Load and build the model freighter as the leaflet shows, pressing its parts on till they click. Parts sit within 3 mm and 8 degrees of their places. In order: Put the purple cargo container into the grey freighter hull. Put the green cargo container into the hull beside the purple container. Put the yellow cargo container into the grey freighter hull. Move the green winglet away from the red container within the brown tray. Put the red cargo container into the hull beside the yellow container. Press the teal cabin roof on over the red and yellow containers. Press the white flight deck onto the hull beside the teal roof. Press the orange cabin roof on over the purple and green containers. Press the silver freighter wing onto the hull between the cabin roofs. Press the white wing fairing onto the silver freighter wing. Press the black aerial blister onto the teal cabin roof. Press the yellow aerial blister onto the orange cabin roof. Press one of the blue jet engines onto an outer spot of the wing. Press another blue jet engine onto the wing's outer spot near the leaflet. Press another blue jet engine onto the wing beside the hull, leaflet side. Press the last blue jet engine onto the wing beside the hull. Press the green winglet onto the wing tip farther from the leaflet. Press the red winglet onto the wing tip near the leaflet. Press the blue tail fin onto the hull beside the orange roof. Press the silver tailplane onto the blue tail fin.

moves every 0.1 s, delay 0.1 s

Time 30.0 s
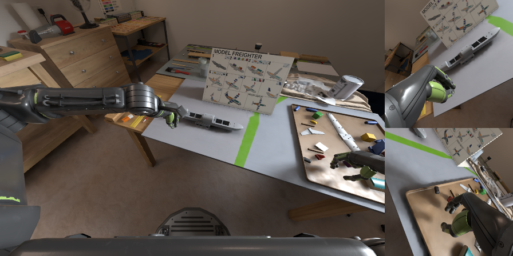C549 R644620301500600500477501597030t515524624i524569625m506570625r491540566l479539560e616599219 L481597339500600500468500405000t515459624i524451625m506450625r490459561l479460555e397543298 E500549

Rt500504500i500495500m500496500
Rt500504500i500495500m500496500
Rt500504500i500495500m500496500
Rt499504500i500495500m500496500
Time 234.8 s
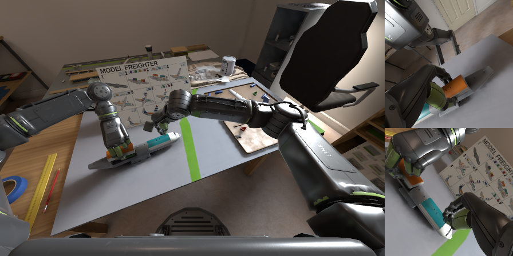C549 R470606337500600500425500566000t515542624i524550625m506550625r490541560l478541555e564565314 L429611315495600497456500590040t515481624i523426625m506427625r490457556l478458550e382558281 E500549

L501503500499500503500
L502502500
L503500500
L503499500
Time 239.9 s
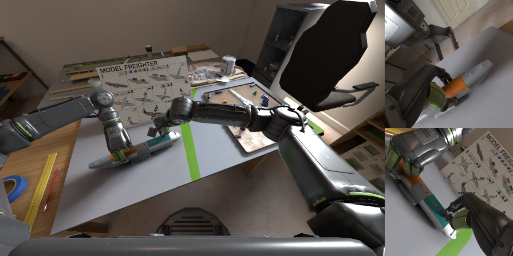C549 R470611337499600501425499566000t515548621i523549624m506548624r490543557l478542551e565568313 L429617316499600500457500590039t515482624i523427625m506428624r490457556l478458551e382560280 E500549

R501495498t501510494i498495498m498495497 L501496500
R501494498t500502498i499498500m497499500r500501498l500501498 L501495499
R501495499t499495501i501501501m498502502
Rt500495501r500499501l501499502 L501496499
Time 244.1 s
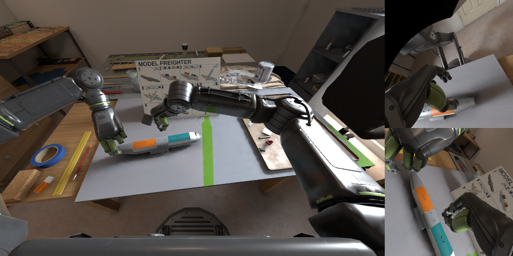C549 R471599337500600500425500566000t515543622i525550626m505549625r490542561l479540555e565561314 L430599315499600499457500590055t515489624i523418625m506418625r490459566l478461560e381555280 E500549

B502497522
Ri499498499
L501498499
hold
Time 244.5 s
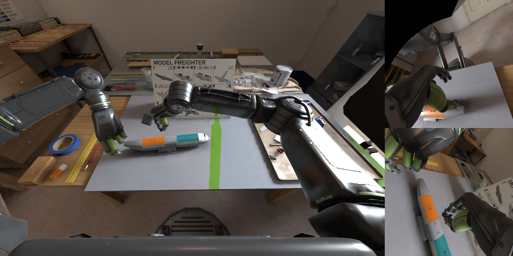C549 R471599337500600500425500566000t515543622i525550626m505549625r490542561l479540555e565561314 L430599315499600499457500590055t515489624i523418625m506418625r490459566l478461560e381555279 E500549

Rt499500500
hold
hold
R511499501500504500500
R523499503500508500500t499492502i500505502m501507501r500499501l500500501
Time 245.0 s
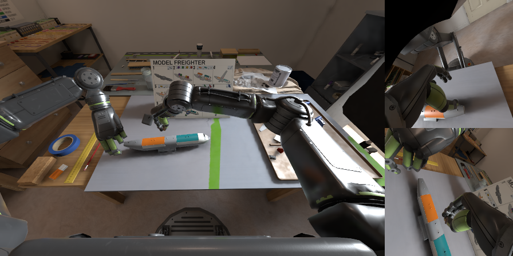C549 R471599337500600500425500566000t515543622i525550625m505549625r490542561l479540555e565561314 L430599316499600499457500590055t515489624i523418625m506418625r490459566l478461560e381555280 E500549

R537499506500513500500t498476503i502521503m501518502r500499503l501499502
R549499509500518500500t499466502i502530501m501533501r500499505l500498503
R557499510500521500500t500472500i500528499m500527500l500498503
R561499511500523499500i498517498m500518498l500500502e541498486
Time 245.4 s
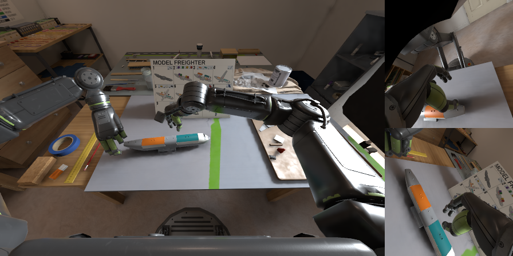C549 R486599340500600500439500579032t513522625i527569628m506569627r490540564l479539557e577562312 L430599316499600499457500590055t515489624i523418625m506418625r490459566l478461560e381555280 E500549

R563499511500524499500i497508498e539495484
R563499511500524499500t500499500l500501501e537496482
R563500512500524499500l500500501e536498480
R563500512500523499500t501501501e533497479
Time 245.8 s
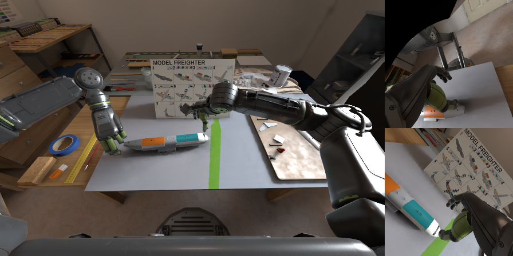C549 R513599345500600500471500596065t514506624i524586625m506586625r490540566l479539559e595561305 L429599316499600499457500590055t515489624i523418625m506418625r490459566l478461560e381555280 E500549

R563499512500523499500
R563498512500524499500
R563499511500524499500
R563499511501524499500
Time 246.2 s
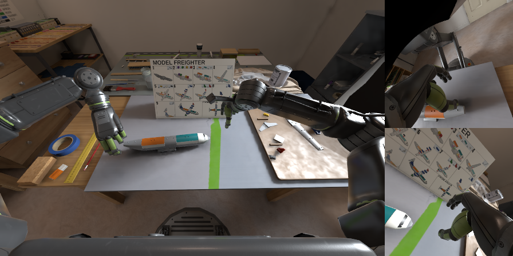C549 R540599351501600500507500600064t515507624i524586625m506586625r490540566l479539560e608560295 L429599316499600499457500590055t515489624i523418625m506418625r490459566l478461560e381555280 E500549

R562499512501524499500e518497481
R562500512500523499500e515496483
R563500512500523499500e513495485
R563499511501524499500
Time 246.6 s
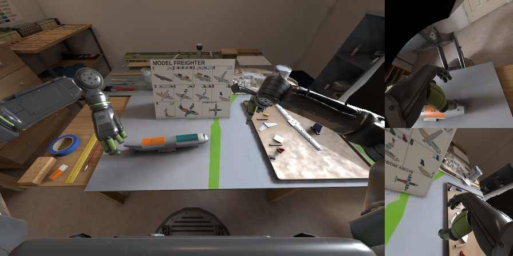C549 R568599357501600500542499591064t515507625i524586625m506586625r490540566l479539560e617559286 L429599316499600499457500590055t515489624i523418625m506418625r490459566l478461559e381555280 E500549

R562498511501524499500
R562499512501524499500
R562499512501523499500
R562499512501523499500e500497500
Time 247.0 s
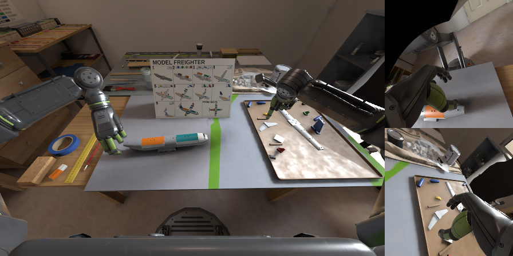C549 R595599363502600500572499570064t515507625i524586625m506586625r490540566l479539560e620558282 L429599316499600499457500590055t515489624i523418625m506418625r490459566l478461560e381555280 E500549

R562499511501524499500e497497504
R561499511501524499500e493497510
R558504511501522499500
R551510511501519499500
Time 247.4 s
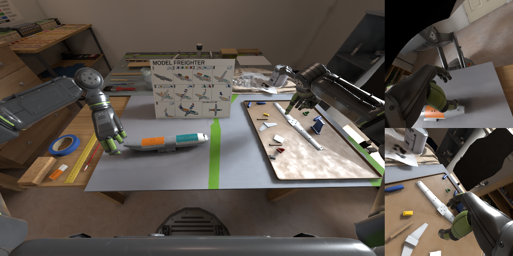C549 R623600368502600500592498539064t515507625i524586625m506586625r490540566l479539560e619557283 L429599316499600499457500590055t515489624i523418625m506418625r490459566l478461560e381555280 E500549

R534520507501513499500
R517527503501507499500
R506526501
R500520500
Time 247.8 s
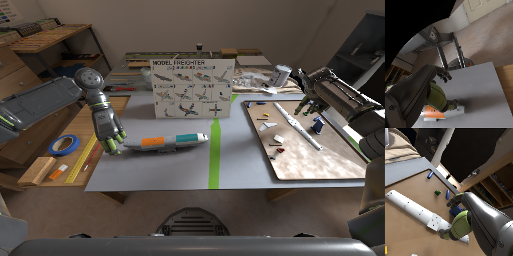C549 R639608371502600500598498519064t515507625i524586625m506587625r490540566l479539560e614560288 L429599316499600499457500590055t515489624i523418625m506418625r490459566l478461560e380555280 E500549

R499511499
hold
hold
hold
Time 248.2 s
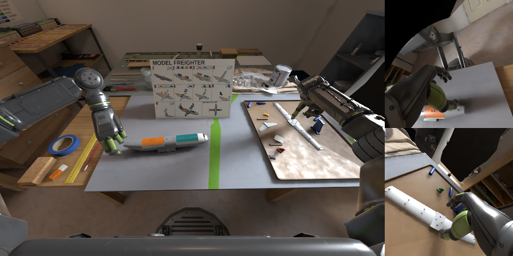C549 R640614371502600501598498519064t515507625i524586625m506586625r490540566l479539560e614563289 L429599316499600499457500590055t515489624i523418625m506418625r490459566l478461560e381555280 E500549

hold
hold
hold
R498498499
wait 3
R498506500
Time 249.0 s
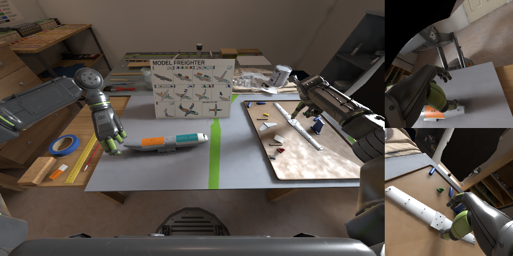C549 R639614371502600501598497519064t515507625i524586625m506586625r490540566l479539560e614563289 L429599316499600499457500590055t515489624i523418625m506418625r490459566l478461559e381555280 E500549

R497514500500499500500
R497519500
R498519500500499500500
R499516500
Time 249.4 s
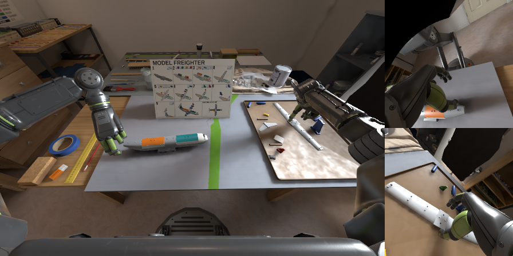C549 R639619372502600501598498520064t515507625i524586625m506586625r490540566l479539560e613565289 L429599316499600499457500590055t515489624i523418625m506418625r490459566l478461559e381555280 E500549

R499510499
R499505499
hold
hold
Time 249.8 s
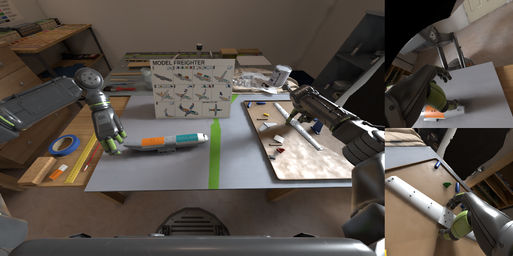C549 R638625372502600501598498520064t515507625i524586625m506586625r490540566l479539560e612568289 L429599316499600499457500590055t515489624i523418625m506418625r490459566l478461560e381555280 E500549

hold
Rt500504500i500495500m500495500
hold
Ri500495500m500495500
Rt501505500i500495500m500495500
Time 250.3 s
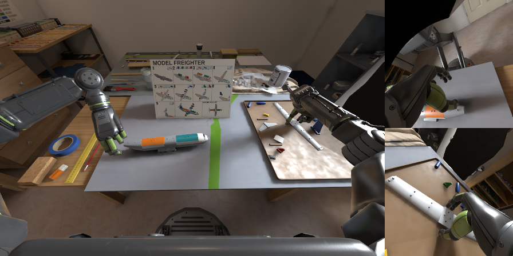C549 R638625372502600500598498520059t514508624i524582625m506582625r490540566l479539560e612568290 L429599316499600499457500590055t515489624i523418625m506418625r490459566l478461560e381555280 E500549

Ri500495500m500495500
Ri500501500m500500499
Rt501505500i500502500m500502500
hold
Rt501506500
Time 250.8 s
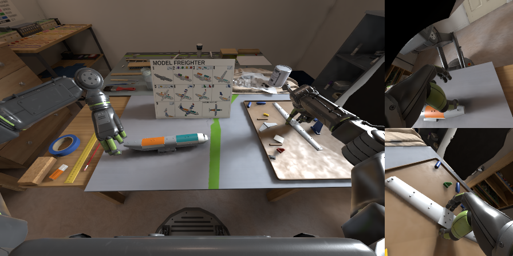C549 R638625372502600500598498521056t514509624i524580625m506580625r490540566l479539560e612568290 L429599316499600499457500590055t515489624i523418625m506418625r490459566l478461560e381555280 E500549

hold
hold
Rt501506500
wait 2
Rt501504500i500498500m500498500
Rt501508499i500496500m500496499r500500498l500500498
Rt501512499i500494500m500494499r500500497l501500497
Rt501512499m500495499r500500497
Rt501511499i500494499m500495499r500500497l501501497
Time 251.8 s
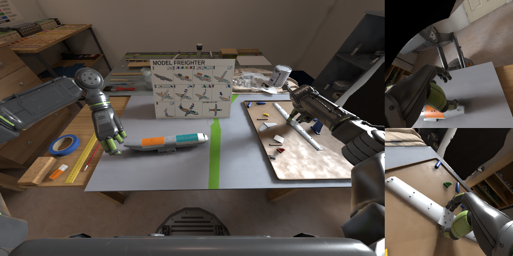C549 R638625372502600500598498520047t515515624i524577625m506577625r490540563l479539557e612568290 L429599316499600499457500590055t515489624i523418625m506418625r490459566l478461560e381555280 E500549

Rt501512499m500495499r500500497
Rr500500497l500500498
Rr500500497l500500498
Rl500500498
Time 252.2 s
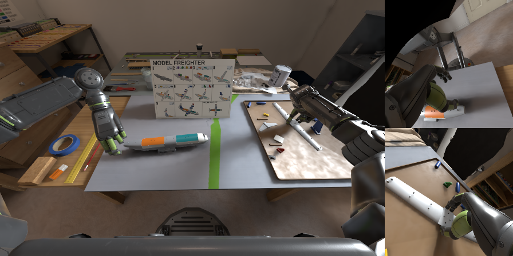C549 R638625372502600501598498520046t515515624i524576625m507576625r490540560l479540554e612568290 L429599316499600499457500590055t515489624i523418625m506418625r490459566l478461559e381555280 E500549

Rr500501497l500501498
hold
R501499499
R501495499r499501499l500501499e501495501
R501490499
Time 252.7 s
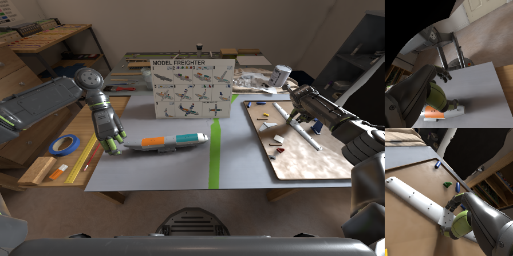C549 R638625372502600500598498520046t515515624i524576625m507576625r490541557l479541552e612568290 L429599316499600499457500590055t515489624i523418625m506418625r490459566l478461560e381555280 E500549

R500485499
R499479499m500495499r500502499
R499473499
R499473499
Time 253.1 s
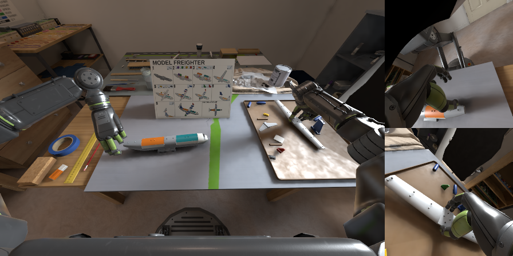C549 R638619372502600500598498520045t515516624i524576625m507576625r490542556l478541551e613564289 L429599316499600499457500590055t515489624i523418625m506418625r490459566l478461560e380555280 E500549

R500478499
R500485499
hold
hold
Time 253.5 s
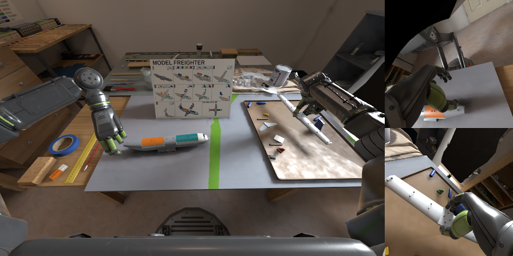C549 R638610372502600501598498520045t515516624i524576625m507576625r490543556l478541551e614561289 L429599316499600499457500590055t515489624i523418625m506418625r490459566l478461560e380555280 E500549

hold
hold
hold
R499488499
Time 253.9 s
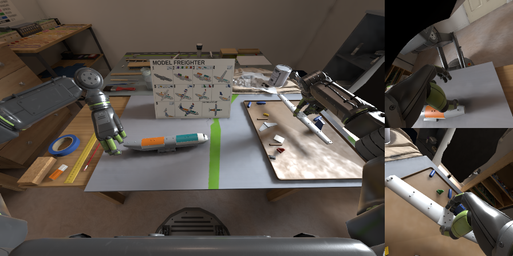C549 R638610372502600500598498520045t515516624i524576625m507576625r490543556l478541551e614561289 L429599316499600499457500590055t515489624i523418625m506418625r490459566l478461560e380555280 E500549

R497478499500498500500
R485473496500492500500
R470475492500484500500
R455484489500476500500e516494481
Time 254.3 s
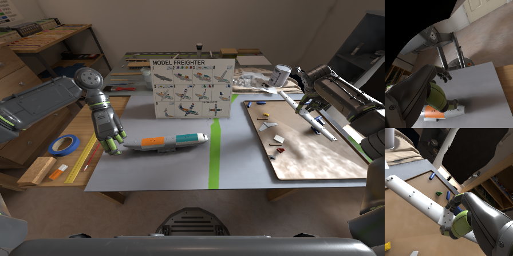C549 R636603371502600500597498526045t515516624i524576625m507576625r490543556l478541551e616559287 L429599315499600499457500590055t515489624i523418625m506418625r490459566l478461559e380555279 E500549

R444494487499470500500e515495480
R438498486499467501500
R437499485499467501500
R438499485499467501500
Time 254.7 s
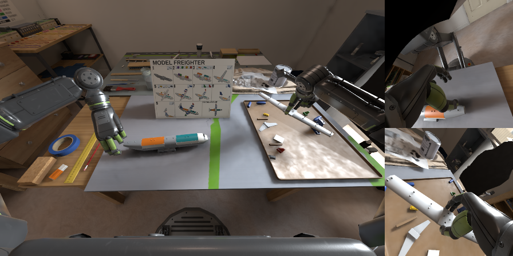C549 R613599366503600501578497563045t515516624i524576625m507576625r490543556l478541551e622557279 L429599316499600499457500590055t515489624i523418625m506418625r490459566l478461560e380555280 E500549

R438499485500467502500
R438499485500467501500
R438499485499466501500e499499502
R437499486499466501500e496499507
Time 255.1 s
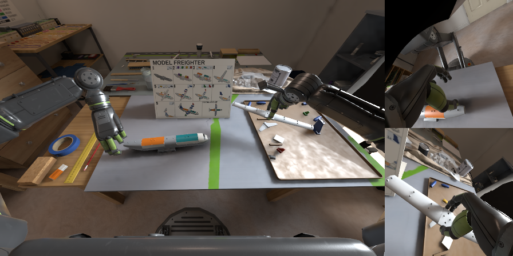C549 R586599360502600502538497592045t515516624i524576625m507576625r490543556l478541551e624558276 L429599316499600499457500590055t515489624i523418625m506418625r490459566l478461560e381555280 E500549

R437499486500467501500e494501510
R437499485500467501500
R438498485500467501500
R439498485500467501500
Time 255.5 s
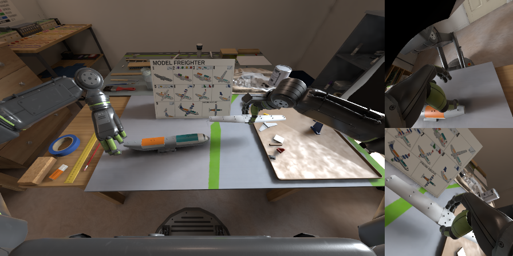C549 R559599353501600502488498599045t515516624i524576625m507576625r490543556l478541551e621559280 L429599316499600499457500590055t515489624i523418625m506418625r490459566l478461560e381555280 E500549

R439499485500467501500
R439499485500467501500e477501526
R439498486500467501500
R440498486500468500500
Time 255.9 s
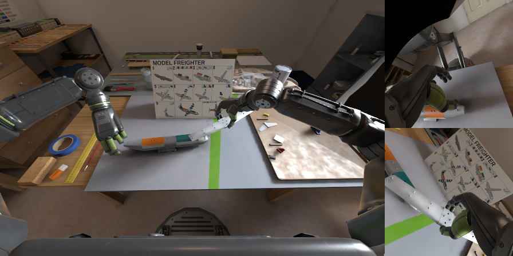C549 R532599347500600502442499581045t515516624i524576625m507576625r490543556l478541551e613560290 L429599316499600499457500590055t515489624i523418625m506418625r490459566l478461560e381555280 E500549

R440499485501468500500
R440498485501467501500
R440498485500467501500
R440498486501468500500e449500526
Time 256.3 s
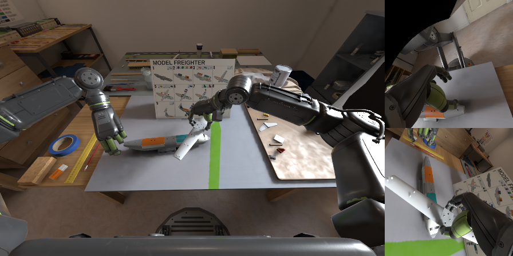C549 R505599340500600502410499543045t515516624i524576625m507576625r490543556l478541551e597562303 L429599316499600499457500590055t515489624i523418625m506418625r490459566l478461559e381555280 E500549

R443500486501469500500
R453504488501474501500
R465509490501481501500
R482513495501490501500
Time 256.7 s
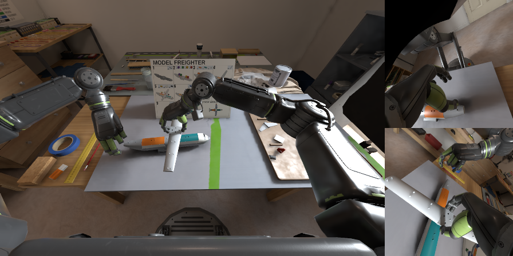C549 R481600335499600503400499499045t515516624i524576625m507576625r490543556l478541551e576563312 L429599316499600499457500590055t515489624i523418625m506418625r490459566l478461560e381555280 E500549

R496516498500497500500
R502510499
R501502499
hold
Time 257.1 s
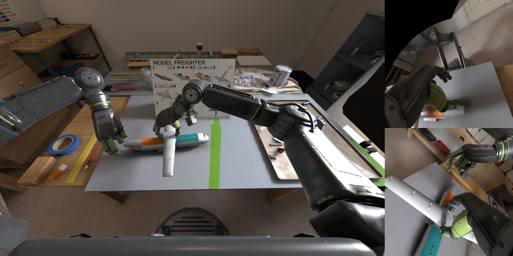C549 R476606333499600502401499489045t515516624i524576625m507576625r490543556l478541551e570567312 L430599316499600499457500590055t515489624i523418625m506418625r490459566l478461560e381555280 E500549

hold
hold
hold
hold
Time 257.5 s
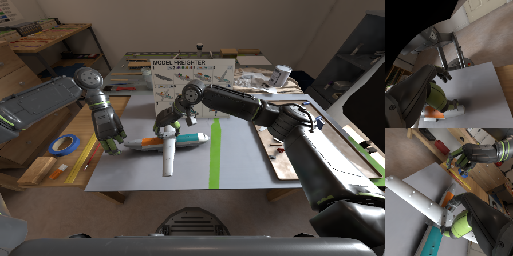C549 R476606334499600503401499490045t515516624i524576625m507576625r490543556l478541551e570567312 L430599316499600499457500590055t515489624i523418625m506418625r490459566l478461560e381555280 E500549

hold
hold
R502499499
hold
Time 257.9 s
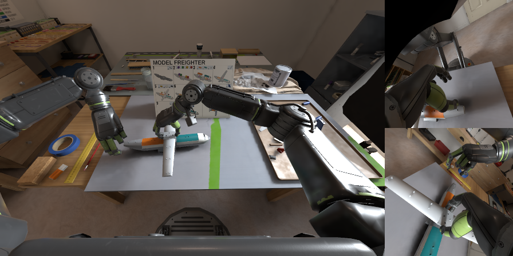C549 R476606334499600503401499490045t515516624i524576625m507576625r490543556l478541551e570567312 L429599316499600499457500590055t515489624i523418625m506418625r490459566l478461560e381555280 E500549

hold
hold
R502501499501499501500
R503503499501498501500
R503504499501498500500
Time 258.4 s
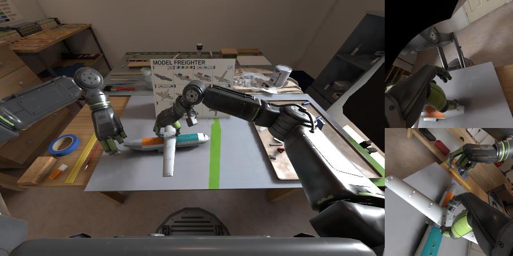C549 R476607333498600503401499489045t515516624i524576625m507576625r490543556l478541551e571567312 L429599316499600499457500590055t515489624i523418625m506418625r490459566l478461560e381555280 E500549

R502503499
R502501499501499500500
hold
hold
